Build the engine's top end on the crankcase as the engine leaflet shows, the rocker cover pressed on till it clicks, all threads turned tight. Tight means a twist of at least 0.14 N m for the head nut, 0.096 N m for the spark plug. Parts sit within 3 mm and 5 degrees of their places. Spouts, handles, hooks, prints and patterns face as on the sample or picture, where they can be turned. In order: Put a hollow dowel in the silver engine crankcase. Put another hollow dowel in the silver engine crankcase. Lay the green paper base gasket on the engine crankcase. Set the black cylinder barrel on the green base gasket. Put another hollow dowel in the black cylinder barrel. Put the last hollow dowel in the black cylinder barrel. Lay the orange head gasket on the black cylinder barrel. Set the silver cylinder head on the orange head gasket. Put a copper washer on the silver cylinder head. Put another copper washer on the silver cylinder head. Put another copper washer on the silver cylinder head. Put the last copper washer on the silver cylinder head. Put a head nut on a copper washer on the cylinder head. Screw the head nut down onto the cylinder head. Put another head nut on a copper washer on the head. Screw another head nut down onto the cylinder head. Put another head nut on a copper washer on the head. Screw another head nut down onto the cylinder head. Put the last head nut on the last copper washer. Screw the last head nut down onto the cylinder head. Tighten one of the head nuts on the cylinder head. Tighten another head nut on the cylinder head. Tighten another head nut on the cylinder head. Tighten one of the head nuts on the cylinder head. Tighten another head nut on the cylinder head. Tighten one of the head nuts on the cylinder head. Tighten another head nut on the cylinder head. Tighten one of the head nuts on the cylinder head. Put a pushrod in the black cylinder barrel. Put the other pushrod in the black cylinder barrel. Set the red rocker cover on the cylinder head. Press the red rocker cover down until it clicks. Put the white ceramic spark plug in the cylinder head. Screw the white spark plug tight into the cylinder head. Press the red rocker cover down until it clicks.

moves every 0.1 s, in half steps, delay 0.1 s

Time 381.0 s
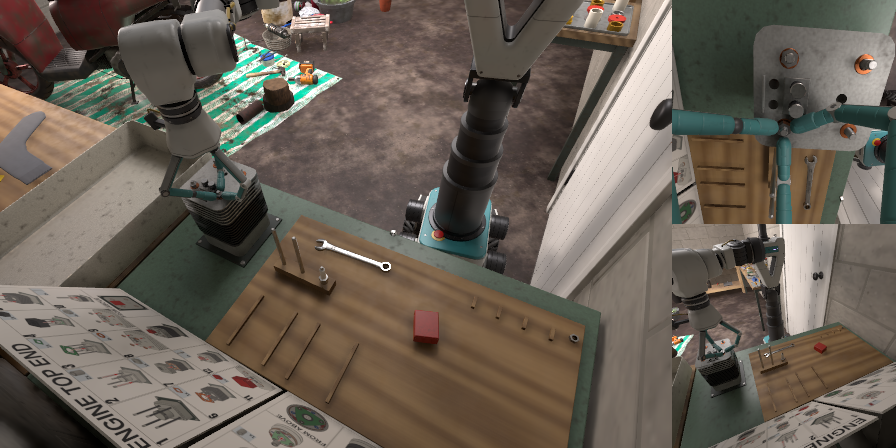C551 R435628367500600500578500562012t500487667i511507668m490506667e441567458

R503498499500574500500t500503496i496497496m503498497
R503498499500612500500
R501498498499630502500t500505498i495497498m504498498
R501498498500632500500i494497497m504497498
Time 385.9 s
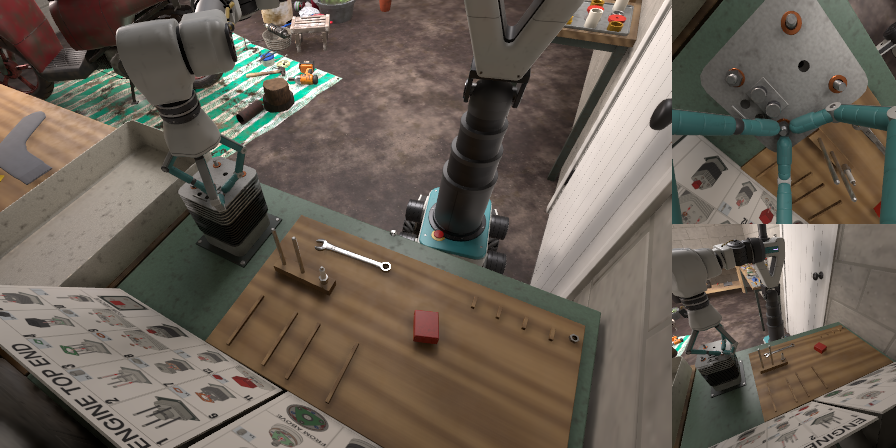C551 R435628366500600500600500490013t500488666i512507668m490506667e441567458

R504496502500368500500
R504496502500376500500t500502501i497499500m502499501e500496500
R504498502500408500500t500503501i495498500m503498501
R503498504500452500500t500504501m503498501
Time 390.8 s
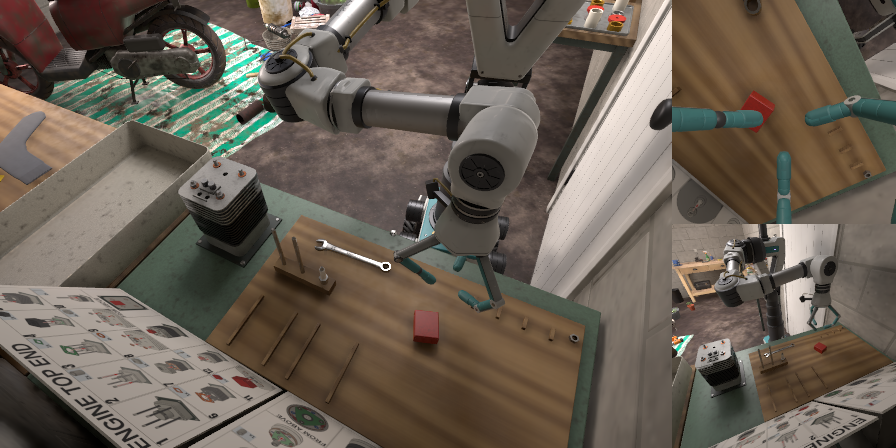C551 R539644323499600497600500493046t500470667i526515668m475515667e478585392

R630548450496530498500
R630548450496530498500
R628546450496528500500
R627546451496528498500
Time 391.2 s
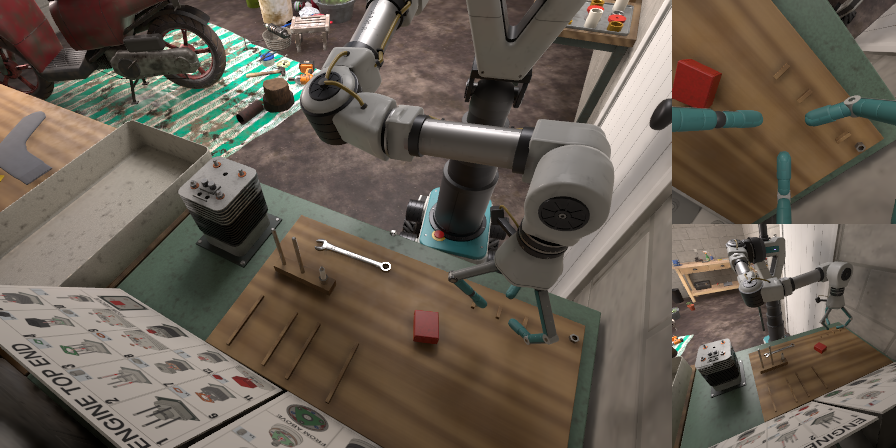C551 R560652315499600497597500477046t500470667i526515668m475515667e496590382

R621544455496528498500
R601536462496524498500
R577526473496518498500
R547514484
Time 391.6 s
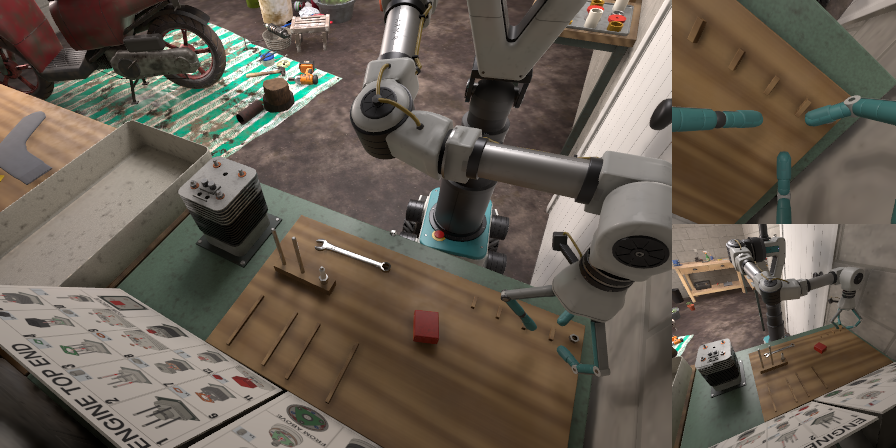C551 R579659307499600496593499462046t500470667i526515668m475515667e515593376

hold
hold
hold
hold
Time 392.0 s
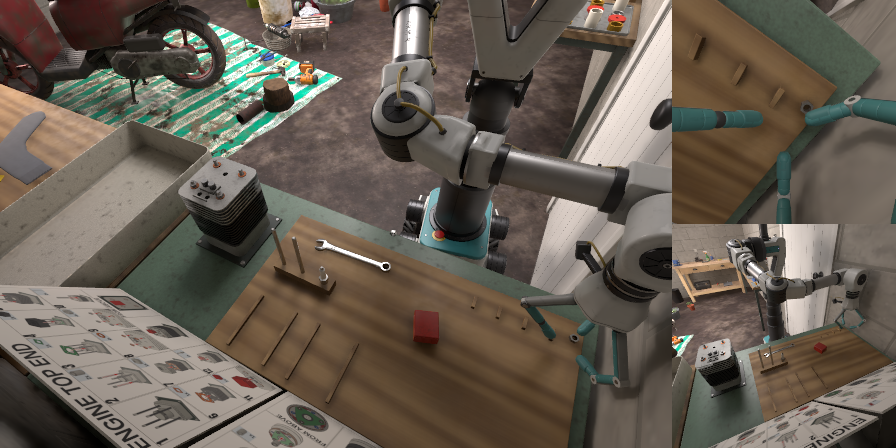C551 R585661304500600495591498458046t500470667i526515668m475515667e521593375

hold
hold
R499500502
hold
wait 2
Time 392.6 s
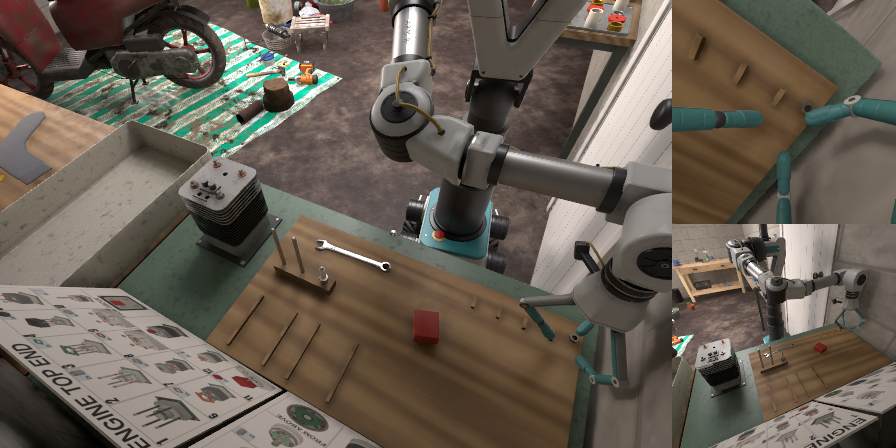C551 R584662305500600495591498458046t500470667i526515668m475515667e521594375

hold
R502508501e502496496
R502518501
R501526503
R503528504
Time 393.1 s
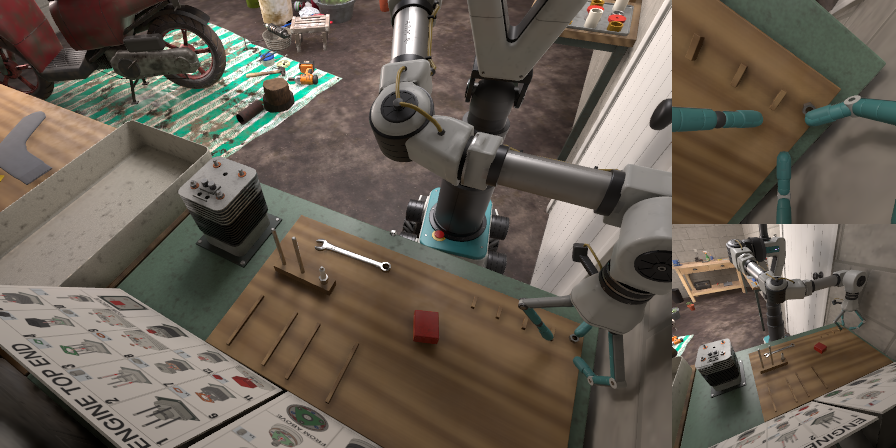C551 R584664304500600495591498458046t500470667i526515668m475515667e520593375

R503520504
R502510501
R495502497
R487500491
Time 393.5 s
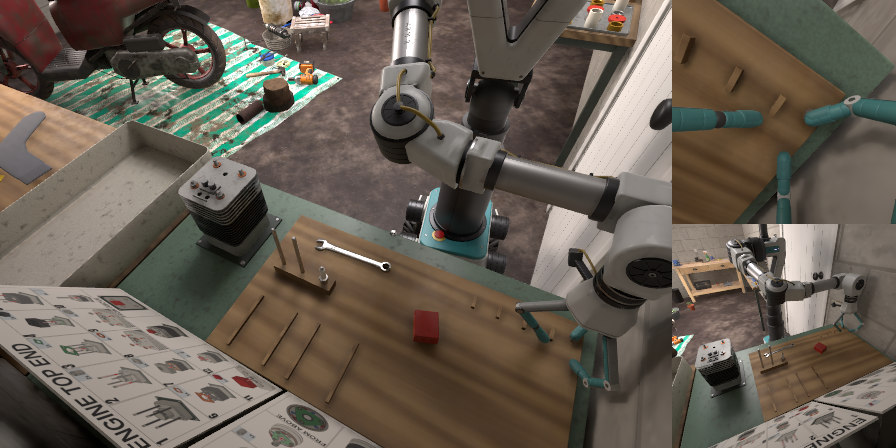C551 R584667305500600495591498458046t500470667i525515667m475515667e521595375

R480498487
R478498486
R476498485
R476498485
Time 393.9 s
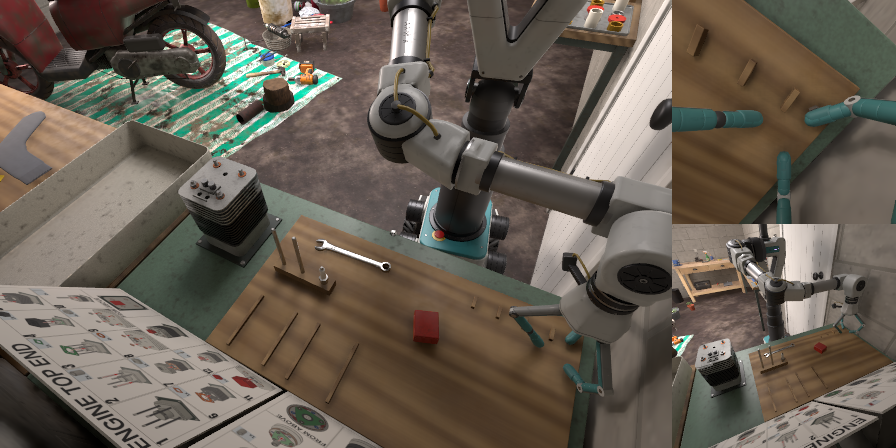C551 R581667303500600495591498458046t500470667i525515667m475515667e520595375

R476498485
R477498483
R476498485
R478498486
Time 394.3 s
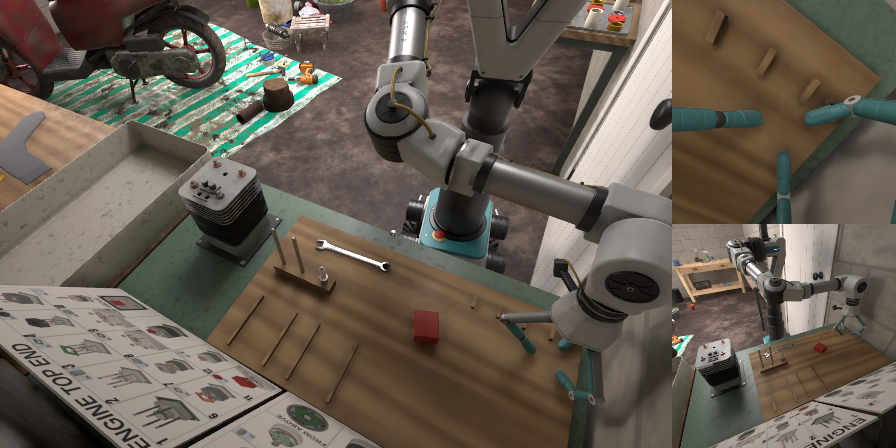C551 R577667300500600495591498458046t500470667i526515668m475515667e518594375

hold
R493496496
R500486500
R504474502
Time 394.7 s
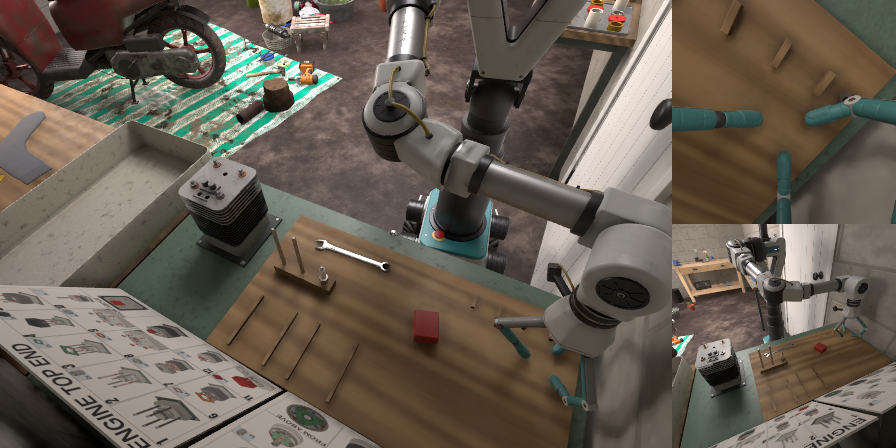C551 R574667298500600495591498458046t500470667i526515668m475515667e518593375

R519460512504504502500
R532452521508506502500t500503500i498499500m502499500
R539456525509506500500t500508500i493496500m507496500
R535468523509504500500t500505500i497498500m503498500
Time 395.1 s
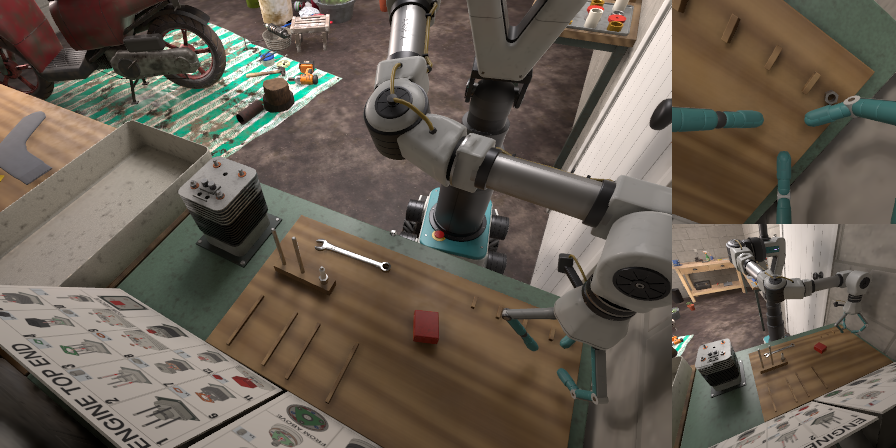C551 R577661300499600497590499456044t500472667i525514667m476514667e518591374

R523482517t500506497i492495497m508496497
Rt500502500i498499500m502499500
R504496505t500504501i496498501m504498501
Rt500503502i497499502m503498502
